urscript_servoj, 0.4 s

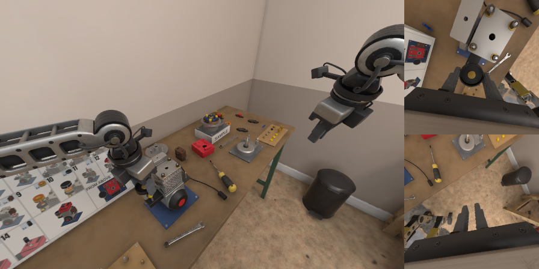R joints 132 76 -113 116 -89 92 18, 410 -362 317, 28 -11 -95, 32 -93 20, 15. L joints 84 37 -87 107 -99 85 -149, 437 107 173, 10 -7 -99, -62 -78 -1, 51. Torso joints 448. Base. Camera 128 -14 541, 82 -13 -55, -16 -99 0
servoj([2.2969, 1.3224, -1.9804, 2.0317, -1.5529, 1.6092, 0.3149]) # right
rq_move(220) # right
servoj([1.4657, 0.6459, -1.5157, 1.8685, -1.7228, 1.4874, -2.5932]) # left
rq_move(137) # left
set_torso([0.448])
set_base([0.000, 0.000, 0.0000])

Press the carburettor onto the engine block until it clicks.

servoj([1.4380, 0.6227, -1.5328, 1.8322, -1.7531, 1.4593, -2.6013]) # left
rq_move(160) # left
set_base([0.000, 0.000, 0.0002])
